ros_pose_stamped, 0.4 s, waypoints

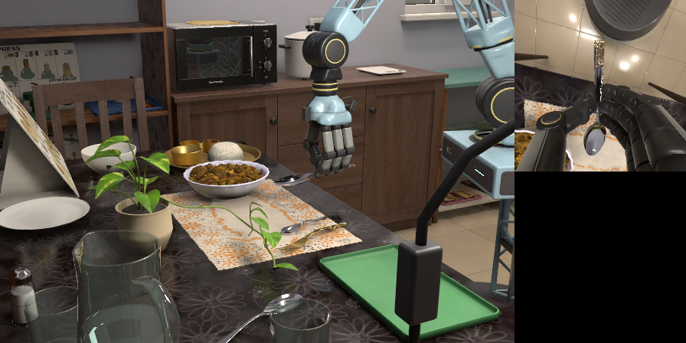R 547 118 76, -1 2 -100, -52 85 2, 3, tips 0 -17 175, 30 10 177, 0 9 177, -30 9 178. Base. Camera 782 1501 500, -5 -95 -30, -100 6 -1
pose: {position: {x: 0.5468, y: 0.1180, z: 0.0757}, orientation: {x: 0.271, y: -0.962, z: -0.012, w: 0.004}}
gripper: {position: 0.0034}
thumb: {thumb_x: 0.0000, thumb_y: -0.0172, thumb_z: 0.1754}
index: {index_x: 0.0303, index_y: 0.0104, index_z: 0.1774}
middle: {middle_x: 0.0000, middle_y: 0.0095, middle_z: 0.1774}
ring: {ring_x: -0.0303, ring_y: 0.0095, ring_z: 0.1777}
base: {forward: 0.0000, left: 0.0000, turn_left: 0.000}

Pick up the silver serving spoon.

pose: {position: {x: 0.5412, y: 0.1172, z: 0.0689}, orientation: {x: 0.284, y: -0.959, z: -0.012, w: 0.004}}
gripper: {position: 0.0000}
thumb: {thumb_x: 0.0000, thumb_y: -0.0083, thumb_z: 0.1721}
index: {index_x: 0.0303, index_y: 0.0069, index_z: 0.1760}
middle: {middle_x: 0.0000, middle_y: 0.0064, middle_z: 0.1762}
ring: {ring_x: -0.0303, ring_y: 0.0052, ring_z: 0.1760}
base: {forward: 0.0001, left: 0.0000, turn_left: 0.000}
